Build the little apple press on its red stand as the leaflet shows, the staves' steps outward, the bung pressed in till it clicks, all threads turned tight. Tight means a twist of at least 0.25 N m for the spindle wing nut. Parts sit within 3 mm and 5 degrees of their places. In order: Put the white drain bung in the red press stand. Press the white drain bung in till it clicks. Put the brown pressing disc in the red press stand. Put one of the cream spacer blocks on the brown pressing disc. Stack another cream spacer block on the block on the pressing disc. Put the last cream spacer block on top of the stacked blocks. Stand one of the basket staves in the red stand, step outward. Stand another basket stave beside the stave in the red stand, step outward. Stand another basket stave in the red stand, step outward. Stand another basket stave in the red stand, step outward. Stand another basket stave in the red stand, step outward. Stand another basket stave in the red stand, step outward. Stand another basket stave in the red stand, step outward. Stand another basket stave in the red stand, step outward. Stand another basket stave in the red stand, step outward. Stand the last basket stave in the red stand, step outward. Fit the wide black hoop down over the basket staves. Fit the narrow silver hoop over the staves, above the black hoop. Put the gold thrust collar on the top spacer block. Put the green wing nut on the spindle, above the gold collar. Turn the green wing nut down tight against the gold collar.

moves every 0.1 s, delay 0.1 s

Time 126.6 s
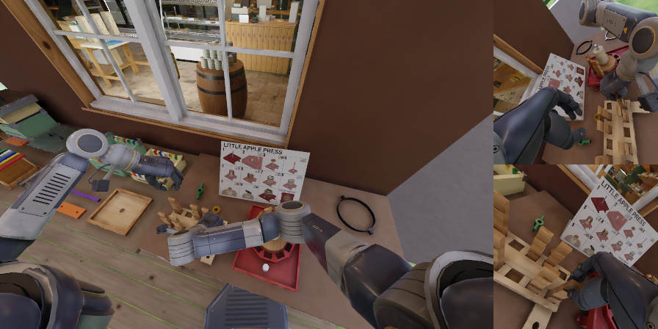C550 R465664308500600500530500595005t515535624i524554625m507557625r490540557l479540552e534612296 L436618325500600500404500472022t515472624i524435625m506435625r490459566l479461559e380589255

R502462500500492500500r500501499l500501499e504488512
R506458500500487500500e510486515
R510456500500482500500e516485518
R516457501500476500500i497490496r500502499l500501500e527484519
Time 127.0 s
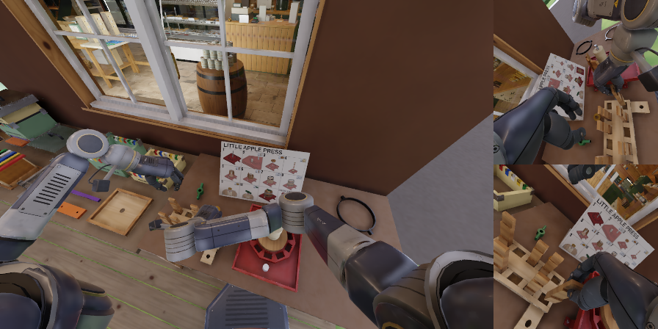C550 R466647308499600501515500599005t514535624i524554625m507557625r490541556l478541551e538606302 L436618325500600500404500472022t515472624i524435625m506435625r490459566l479461559e380589255

R522460502500472500500e538484518
R528465502500470500500e548484514
R533468502500470500500e557485508
R536469502500469500500e562484502
